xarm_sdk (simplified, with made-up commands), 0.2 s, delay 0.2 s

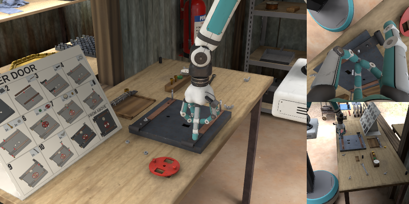R 418 145 87, 1 -1 -100, 100 0 1, 10, tips 0 -13 133, 94 -31 143, 8 10 133, -7 11 133, -93 -31 143. Base. Camera -25 1143 704, 48 -76 -44, -85 -52 -3
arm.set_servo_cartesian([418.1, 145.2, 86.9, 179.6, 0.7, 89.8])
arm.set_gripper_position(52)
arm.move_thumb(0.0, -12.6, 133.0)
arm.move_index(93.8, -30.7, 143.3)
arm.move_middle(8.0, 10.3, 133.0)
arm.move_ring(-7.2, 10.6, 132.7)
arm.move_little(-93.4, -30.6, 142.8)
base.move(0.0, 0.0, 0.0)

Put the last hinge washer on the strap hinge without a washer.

arm.set_servo_cartesian([419.7, 146.8, 58.5, 180.2, 0.1, 90.3])
arm.set_gripper_position(0)
arm.move_thumb(0.0, -8.9, 130.2)
arm.move_index(93.7, -30.6, 143.4)
arm.move_middle(5.3, 7.7, 130.2)
arm.move_ring(-5.6, 7.4, 130.1)
arm.move_little(-93.4, -30.7, 142.8)
